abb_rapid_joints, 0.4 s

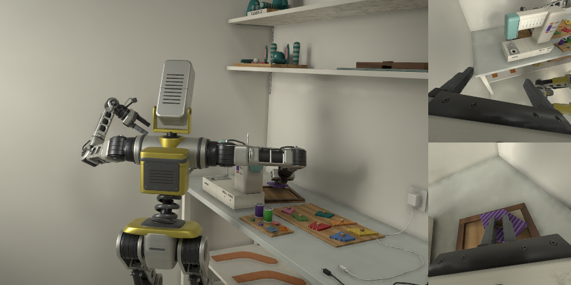R joints 80 73 -99 80 -69 16 -24, 592 -439 56, 79 21 -57, 26 -97 0, 14. L joints 63 45 -12 90 -80 100 -46, 489 238 317, 28 -77 -57, -96 -18 -23, 110. Torso joints 320. Base. Camera -1688 -405 646, 98 13 -17, 14 -99 3
T_ROB_R: MoveAbsJ [79.6,72.7,-99.4,80.4,-69.0,16.3,-24.2], vmax, fine, tool0;
T_ROB_R: g_MoveTo 14.3;
T_ROB_L: MoveAbsJ [62.8,44.6,-12.5,90.0,-79.6,99.9,-46.4], vmax, fine, tool0;
T_ROB_L: g_MoveTo 110.0;
Set_torso [320.1];
Set_base [0.0,0.0,0.0];

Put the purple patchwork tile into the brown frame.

T_ROB_R: MoveAbsJ [78.1,72.4,-98.8,79.6,-67.5,16.2,-26.1], vmax, fine, tool0;
T_ROB_R: g_MoveTo 0.0;
Set_base [-0.1,0.0,0.0];
